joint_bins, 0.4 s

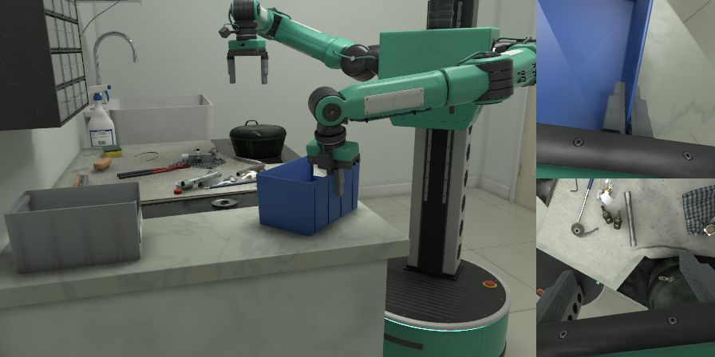R joints 15 111 -2 116 115 -93 24, 400 -492 1027, 0 0 -100, 0 -100 0, 110. L joints 88 -3 -97 48 -76 93 -134, 662 -68 800, -26 1 -97, 9 100 -1, 3. Torso joints 504. Camera 1622 358 1128, -81 -52 -27, -53 84 -2

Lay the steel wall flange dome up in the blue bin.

128 128 128 128 128 128 128 255 128 127 128 127 128 130 127 117 128
